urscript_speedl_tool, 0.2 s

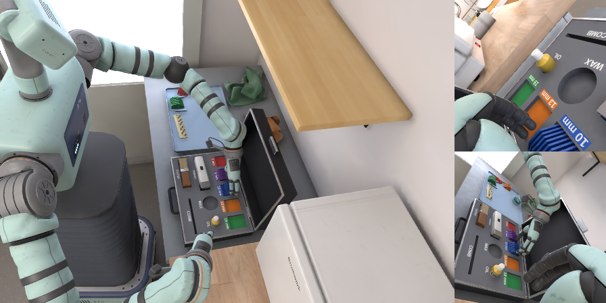R 30 819 301, 3 99 10, 32 -11 94, 50, tips 13 8 105, 18 70 106, 3 71 105. L 130 999 617, 2 100 0, -23 1 97, 52, tips 13 -7 105, 18 -71 105, 3 -72 106. Base. Camera 1061, 9 79 60, 99 -12 0

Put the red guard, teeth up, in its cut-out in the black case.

speedl(in_tool([0.000, 0.000, 0.000, 0.00, 0.00, 0.00]), a=5) # right
rq_move(99) # right
set_thumb([0.000, 0.000, 0.000]) # right
set_index([0.000, 0.000, 0.000]) # right
set_middle([0.000, 0.000, 0.000]) # right
speedl(in_tool([0.020, 0.158, -0.055, -0.02, -0.01, -0.37]), a=5) # left
rq_move(88) # left
set_thumb([0.000, 0.000, 0.000]) # left
set_index([0.000, 0.000, 0.000]) # left
set_middle([0.000, 0.000, 0.000]) # left
set_base([0.000, 0.000, 0.00])
